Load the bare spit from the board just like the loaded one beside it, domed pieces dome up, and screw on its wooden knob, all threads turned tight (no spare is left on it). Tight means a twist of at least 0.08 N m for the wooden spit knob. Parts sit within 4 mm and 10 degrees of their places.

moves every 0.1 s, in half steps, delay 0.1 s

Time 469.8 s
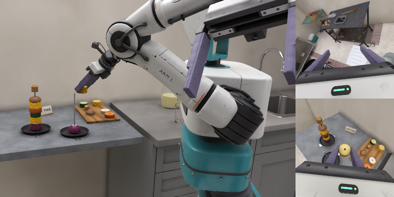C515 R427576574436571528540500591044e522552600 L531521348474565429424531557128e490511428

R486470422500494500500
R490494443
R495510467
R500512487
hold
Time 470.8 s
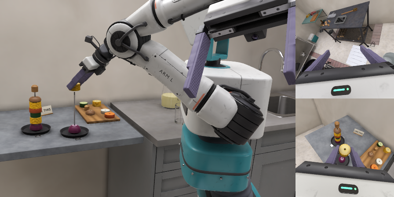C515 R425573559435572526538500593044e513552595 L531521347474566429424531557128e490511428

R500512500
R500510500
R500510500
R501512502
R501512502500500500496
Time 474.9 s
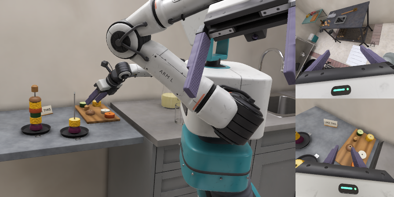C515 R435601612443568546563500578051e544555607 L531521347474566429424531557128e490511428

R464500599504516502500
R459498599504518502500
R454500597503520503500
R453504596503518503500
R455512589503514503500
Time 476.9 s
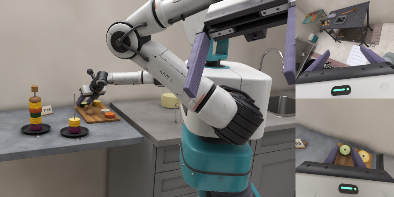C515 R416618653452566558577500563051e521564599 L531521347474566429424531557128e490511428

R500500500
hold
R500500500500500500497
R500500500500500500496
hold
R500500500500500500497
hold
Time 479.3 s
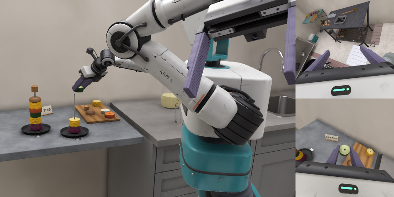C515 R418585607439565545560500580042e528555603 L531521347474566429424531557128e490511428

R512466395499484498500
R512468395500484500500
R513468396500482500500
R513470396499480498500
R513474396499482498500
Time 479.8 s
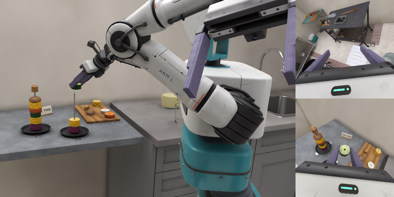C515 R422575578433566535546500589042e521554600 L531521347474566429424531557128e490511428

R512480403500484500500e466488482
R510492428
R506504458
R503508482
R500504494
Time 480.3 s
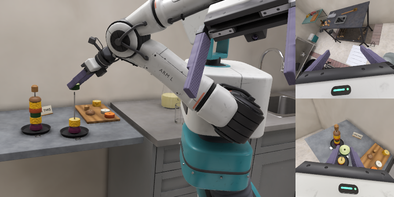C515 R424572559430566529538500593042e515552596 L531521347474566429424531557128e490511428

hold
R500498500
hold
hold
hold
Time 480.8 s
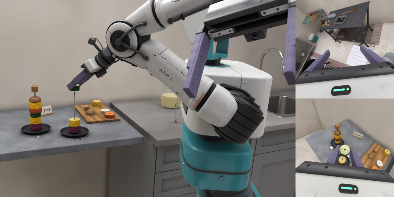C515 R425572559430566528538500593042e514552596 L531521347474566429424531557128e490511428

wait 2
R498502501
R500506503
R501510502
R502512499500498500500
R502512499
R500510500
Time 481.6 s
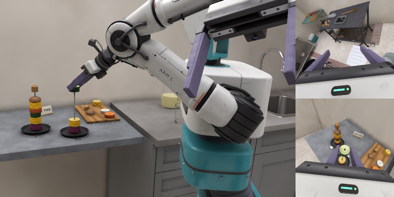C515 R425575559430566528537500593042e516553597 L531521347474566429424531557128e490511428

R500510500
R500512500
R500508500
hold
hold
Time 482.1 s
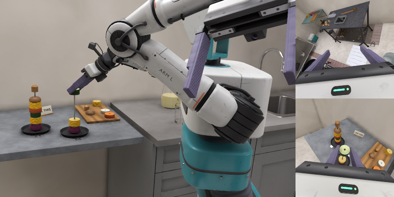C515 R425577559430566528537500593042e516554597 L531521347474566429424531557128e490511428

R500528500
R500556500
R500570503
R500570500
R500570500
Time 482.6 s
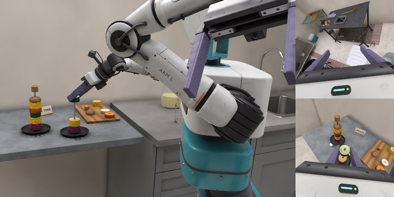C515 R425589559430566528537500593042e518559598 L531521347474566429424531557128e490511428

R500568500
R501552502e503508500
R501536502e503506500
R500524500e503510500
R500520500499500498512e500502500
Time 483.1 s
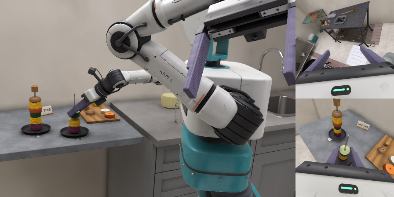C515 R425603559430566528537500593042e519563598 L531521347474566429424531557128e490511428

R500510500e500502500
Re499500498
hold
R500500500
hold
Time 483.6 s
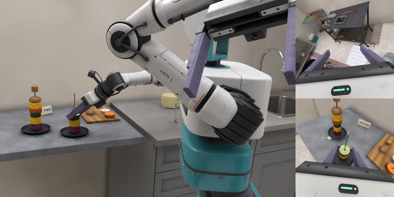C515 R425605559430566528537500593054e519563598 L531521347474566429424531557128e490511428

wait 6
R526482499
R551464504500502500506
R563464527500508500500
R564478556497512497500
R562490578498516494500
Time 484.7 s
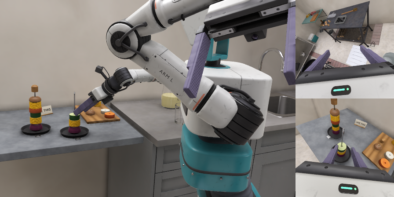C515 R435599563431566530540500592054e529559603 L531521347474566429424531557128e490511428

R557498591498518494500
R554504593499516496500
R552504595499516496500
R551506593497516497500
R550508594497516497500
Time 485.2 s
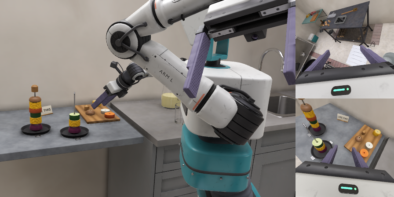C515 R451599588439570538554500584060e553552608 L531521347474566429424531557128e490511428

R547514594498516494500
R540520587498516494500
R522526563
R507528536500504500500
R500520516
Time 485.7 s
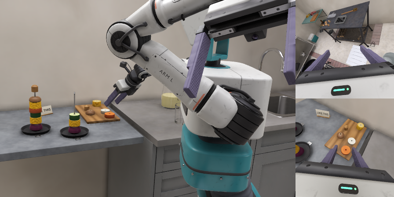C515 R460604609446572544563500577060e566547608 L531521348474566429424531557128e490511428

hold
R500500500
hold
hold
R493522504
R487542509
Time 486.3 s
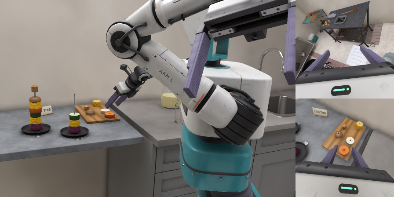C515 R460606610446572544564500577060e565548608 L531521347474566429424531557128e490511428

R486550512
R487544509
R489534509
R492524507
hold
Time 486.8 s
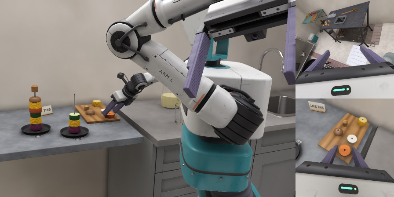C515 R457617613446572544564500577060e561550608 L531521347474566429424531557128e490511428

R500504500
R500500500
hold
R500498500500500500497
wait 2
R500500500500500500496
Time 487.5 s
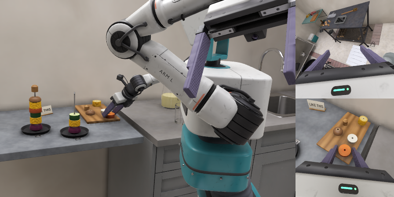C515 R457618613446572544564500577060e561550608 L531521347474566429424531557128e490511428

hold
R500500500500500500497
hold
R500500500500500500497
hold
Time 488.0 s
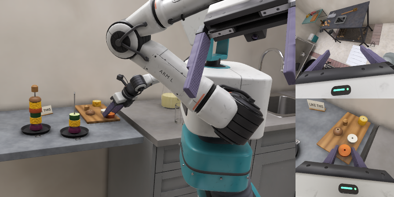C515 R457618613446572544564500577051e561550608 L531521347474566429424531557128e490511428

hold
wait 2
R492466491
R485430479
R476418460502496499500
R466420445502490499500
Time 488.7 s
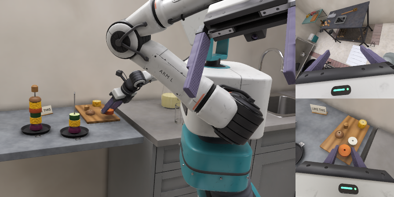C515 R454608610446572544563500577051e559550608 L531521347474566429424531557128e490511428

R459422437500486500500
R458426433500486500500
R456430430500486500500e432508495
R454432429500486500500e428502490 Le498498501
R455434426500484500500e424500486
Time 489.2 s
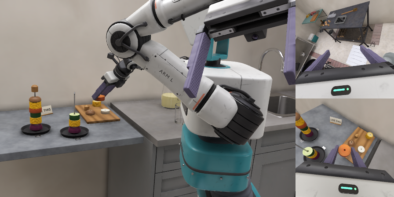C515 R443588592442572537553500585051e542553607 L531521347474565429424531557128e490511428

R455438423500484500500e421498481
R453444421500488500500e415494475
R454452419500490500500e415492465
R454466416498488501500e423492463
R456478419498488501500e433492462
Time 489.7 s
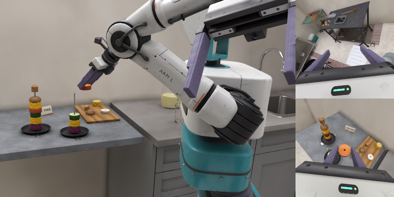C515 R430573570438573529542500591051e519551599 L531521347474566429424531557128e490511428

R469496440501492502500e455496473
R483510465
R494512487
hold
hold
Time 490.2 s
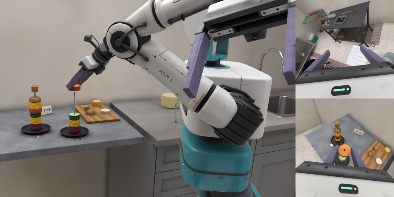C515 R425573559436572526538499593051e512551595 L531521348474566429424531557128e490511428

R500500500
hold
R500504500
R500510500
R500512500
R500510500
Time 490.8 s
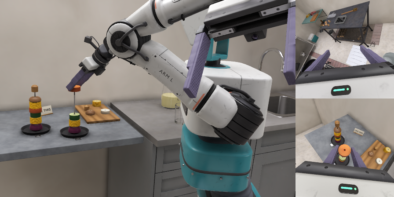C515 R425574558436572526537499593051e513552595 L531521347474566429424531557128e490511428

R500510500
R500510500
R501510502
R500510500
R500506500
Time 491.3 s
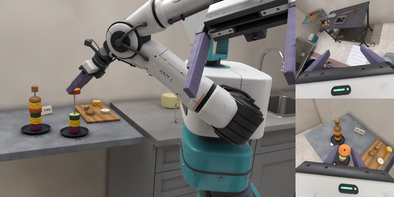C515 R425577559436572526537499593051e513553595 L531521347474566429424531557128e490511428

hold
hold
R500528500
R500560500
R500574500498500501500
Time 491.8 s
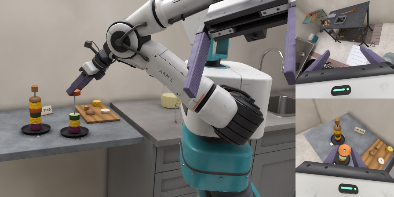C515 R425582558436572526537499593051e515555596 L531521347474566429424531557128e490511428

R500570500
R500558500
R500546500
R500532500
R500520500499498498510
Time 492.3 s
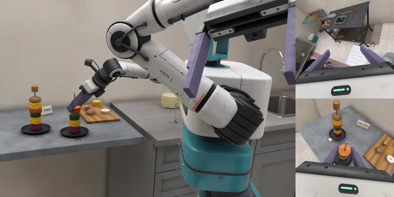C515 R425598558436572526537500593051e517561597 L531521347474566429424531557128e490511428

R500510500
R500504500500500500500
hold
hold
hold
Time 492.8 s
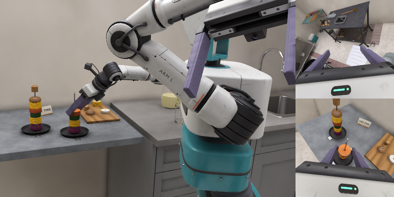C515 R425600559436572525537500593061e517561597 L531521347474566429424531557128e490511428

R521480500
R541462504
R549464529500504500500
R547478555500508500500
R541492578501512502500
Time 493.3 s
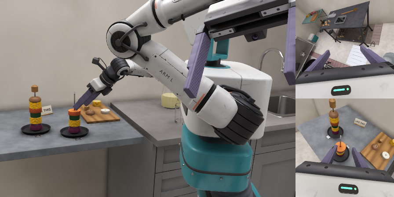C515 R434593565436572527540500592061e526558602 L531521347474566429424531557128e490511428

R536504593501514502500
R529510599501514502500
R522512600501514502500
R515512600501512502500
R511512602501512502495
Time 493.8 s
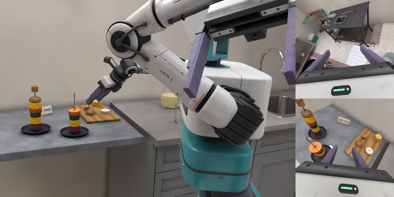C515 R442595591439571536551500586061e546554608 L531521347474566429424531557128e490511428

R506512603501512502500
R502510601504514502500
R498508602504514502500
R494506603503512503500
R491506603501512502500
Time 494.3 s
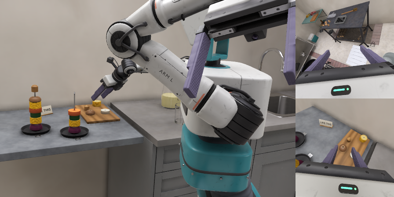C515 R442598620443569544561500579056e553552608 L531521347474566429424531557128e490511428

R488506600501514502500
R485508600503516503500
R485510600503518503500
R484514595503514503500
R483520588503508503500
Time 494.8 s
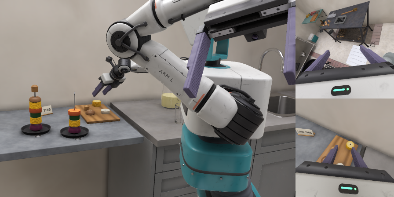C515 R438601647448568553571500570056e548554608 L531521347474566429424531557128e490511428

R485524563501504502500
R489522536e482502500
R493514514
hold
hold
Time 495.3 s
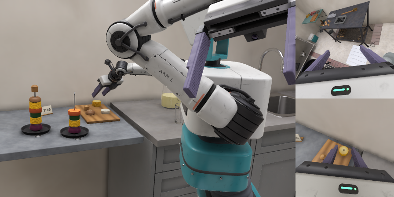C515 R436605657449567554573500569056e544555607 L531521347474566429424531557128e490511428

R500500500
hold
R500500500
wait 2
R494522505
R488544510
R486550512
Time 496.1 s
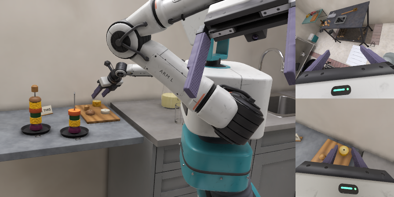C515 R435610658449567554572500569056e542557607 L531521347474566429424531557128e490511428

R489544512
R492534509
R494524505
R497512503
hold
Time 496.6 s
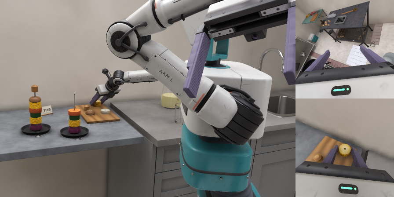C515 R432618660449567554572500569056e539559606 L531521348474566429424531557128e490511428

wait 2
R498500501500500500497
R498500501500500500496
hold
R500500500500500500497
hold
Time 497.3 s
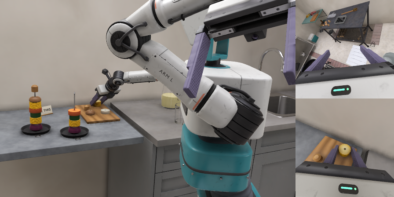C515 R432618661449567554572500569049e539560606 L531521347474566429424531557128e490511428

R500500500500500500497
hold
R502500499500500500497
hold
R500500500
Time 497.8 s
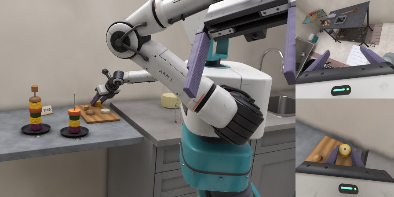C515 R433618660449567554572500569045e539559606 L531521347474566429424531557128e490511428

hold
hold
R500472487
R498444470
R497430447500496500500
R496434427500490500500
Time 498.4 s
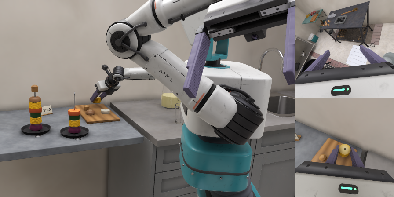C515 R432609654448567553572500570044e541557607 L531521347474566429424531557128e490511428

R494440416500488500500
R493446409500486500500
R493450406500486500500
R494454405500486500500
R493456403500486500500
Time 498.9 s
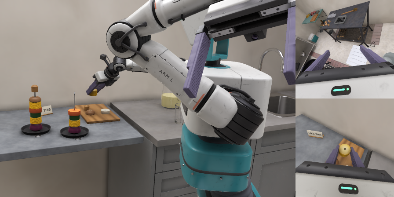C515 R431593629442566547562500578044e544555607 L531521347474565429424531557128e490511428

R493458403499488498500
R492458402499488498500
R492460402500488500500e475492498
R492464402500488500500
R492464402500488500500
